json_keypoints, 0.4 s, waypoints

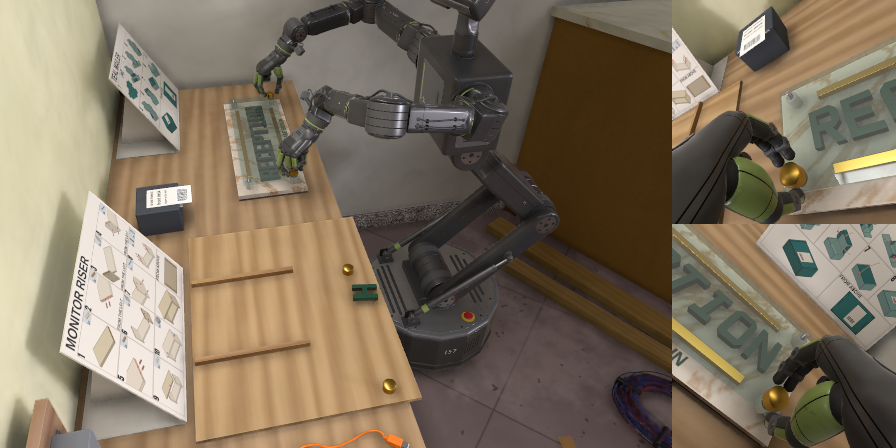R 517 -415 68, -1 1 -100, 99 14 -1, 30, tips 14 24 124, 24 69 126, 7 69 126, -10 40 66, -22 39 60. L 513 59 66, 0 -1 -100, -95 -31 0, 30, tips 15 -24 125, 24 -69 125, 7 -70 125, -10 -40 66, -22 -39 60. Base. Camera 689 1367 984, -17 -74 -65, -98 21 1
{"right": {"points": [518.0, -415.6, 188.4, 492.5, -418.4, 68.6, 541.7, -411.5, 68.2], "thumb": [14.4, 24.4, 124.5], "index": [23.6, 69.0, 125.5], "middle": [6.5, 69.0, 125.7], "ring": [-9.7, 40.3, 65.7], "little": [-21.7, 39.2, 59.9]}, "left": {"points": [512.2, 60.3, 186.4, 488.7, 51.7, 66.4, 536.4, 67.2, 66.4], "thumb": [15.3, -24.2, 124.8], "index": [23.8, -69.1, 125.2], "middle": [6.8, -69.6, 125.3], "ring": [-9.6, -40.3, 65.7], "little": [-21.5, -39.1, 59.6]}, "base": [0.0, 0.0, 0.000]}

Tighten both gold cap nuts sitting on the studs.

{"right": {"points": [518.0, -415.5, 188.1, 500.0, -433.2, 68.2, 535.9, -398.8, 68.1], "thumb": [14.6, 25.1, 124.4], "index": [23.4, 68.7, 125.6], "middle": [6.5, 68.3, 125.6], "ring": [-9.7, 40.2, 65.3], "little": [-21.5, 39.1, 59.9]}, "left": {"points": [512.6, 59.1, 186.4, 498.0, 38.5, 66.5, 527.1, 79.2, 66.4], "thumb": [15.5, -24.7, 124.3], "index": [23.7, -69.1, 125.2], "middle": [6.8, -69.7, 125.2], "ring": [-9.6, -39.8, 65.8], "little": [-21.2, -39.2, 59.1]}}
